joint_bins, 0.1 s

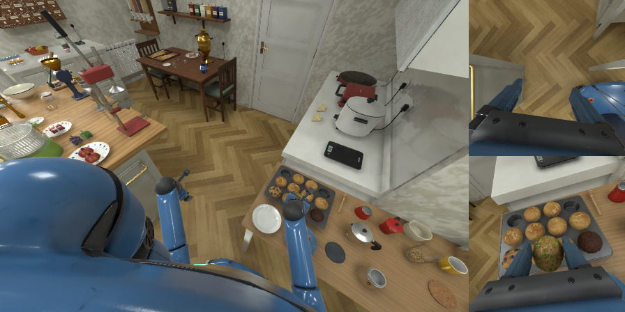R joints -21 -6 109 -31 -66 -138, 536 -153 139, 71 -23 -67, -31 -95 0, 59. L joints 38 -14 126 5 -91 122, 359 409 133, 34 15 -93, -31 -91 -26, 94. Torso joints 801. Base. Camera 102 28 872, 60 23 -77, 36 -93 0

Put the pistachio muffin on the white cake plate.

122 121 134 132 132 122 158 128 128 128 128 128 128 255 128 128 128 128
